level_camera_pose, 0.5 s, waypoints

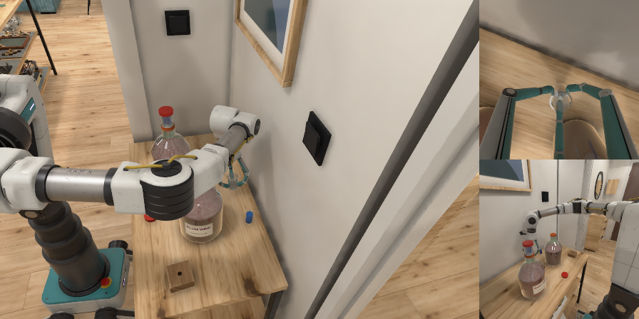R 21 817 755, 12 99 8, 14 6 -99, 32, tips 0 -21 198, 21 12 199, -19 12 199. Camera 1649, 4 68 73, 100 -6 0
R505704439512599508514506401032t500500500i500500500m500500500

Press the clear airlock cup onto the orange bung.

R505696439512599508514506401018t500515496i476486491m524485490
